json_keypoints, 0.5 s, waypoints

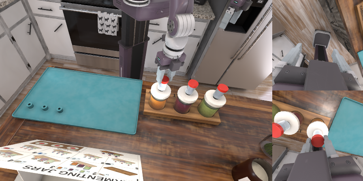R 415 -317 202, 1 -1 -100, -33 -94 0, 38. L 385 152 299, 0 0 -100, 0 -100 0, 94. Base. Camera 664 -715 641, -46 45 -76, 63 77 8
{"right": {"points": [414.3, -316.7, 321.7, 424.8, -290.0, 201.6, 405.8, -345.0, 201.8]}, "left": {"points": [385.3, 151.7, 419.5, 385.0, 94.9, 299.4, 385.1, 208.9, 299.5]}, "base": [0.0, 0.0, 0.000]}

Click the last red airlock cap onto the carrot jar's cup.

{"right": {"points": [414.0, -316.7, 327.8, 426.8, -282.9, 207.8, 403.1, -351.1, 207.8]}, "left": {"points": [385.2, 152.0, 419.3, 385.0, 95.2, 299.2, 385.0, 209.2, 299.4]}, "base": [0.2, 0.1, 0.000]}
